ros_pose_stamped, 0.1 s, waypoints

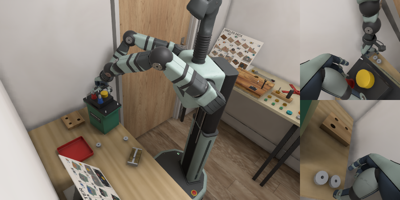R 585 -310 51, 0 0 -100, 100 6 0, 36, tips 12 6 104, 12 72 106, 5 37 62, -8 34 55. L 529 -129 280, 0 0 -100, -58 82 0, 62, tips 12 11 103, 13 -90 103, 5 -37 65, -9 -34 59. Base. Camera 522 793 974, -21 -73 -65, -97 23 6
right_pose: {position: {x: 0.5853, y: -0.3102, z: 0.0515}, orientation: {x: -0.687, y: -0.727, z: 0.000, w: 0.002}}
right_gripper: {position: 0.0355}
right_thumb: {thumb_x: 0.0123, thumb_y: 0.0063, thumb_z: 0.1045}
right_index: {index_x: 0.0124, index_y: 0.0719, index_z: 0.1056}
right_middle: {middle_x: 0.0055, middle_y: 0.0369, middle_z: 0.0620}
right_ring: {ring_x: -0.0084, ring_y: 0.0335, ring_z: 0.0554}
left_pose: {position: {x: 0.5287, y: -0.1295, z: 0.2802}, orientation: {x: 0.303, y: -0.953, z: 0.000, w: 0.001}}
left_gripper: {position: 0.0616}
left_thumb: {thumb_x: 0.0122, thumb_y: 0.0107, thumb_z: 0.1032}
left_index: {index_x: 0.0127, index_y: -0.0897, index_z: 0.1035}
left_middle: {middle_x: 0.0053, middle_y: -0.0373, middle_z: 0.0646}
left_ring: {ring_x: -0.0086, ring_y: -0.0335, ring_z: 0.0593}
base: {forward: 0.0000, left: 0.0000, turn_left: 0.000}

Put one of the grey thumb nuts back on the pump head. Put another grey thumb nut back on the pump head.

right_pose: {position: {x: 0.5854, y: -0.3101, z: 0.0514}, orientation: {x: -0.687, y: -0.727, z: -0.002, w: 0.001}}
right_gripper: {position: 0.0360}
right_thumb: {thumb_x: 0.0125, thumb_y: 0.0062, thumb_z: 0.1045}
right_index: {index_x: 0.0124, index_y: 0.0729, index_z: 0.1056}
right_middle: {middle_x: 0.0055, middle_y: 0.0371, middle_z: 0.0619}
right_ring: {ring_x: -0.0084, ring_y: 0.0335, ring_z: 0.0555}
left_pose: {position: {x: 0.5292, y: -0.1302, z: 0.2807}, orientation: {x: 0.303, y: -0.953, z: 0.001, w: -0.003}}
left_gripper: {position: 0.0596}
left_thumb: {thumb_x: 0.0123, thumb_y: 0.0101, thumb_z: 0.1034}
left_index: {index_x: 0.0127, index_y: -0.0867, index_z: 0.1045}
left_middle: {middle_x: 0.0053, middle_y: -0.0368, middle_z: 0.0630}
left_ring: {ring_x: -0.0086, ring_y: -0.0335, ring_z: 0.0553}
base: {forward: -0.0001, left: 0.0001, turn_left: 0.000}
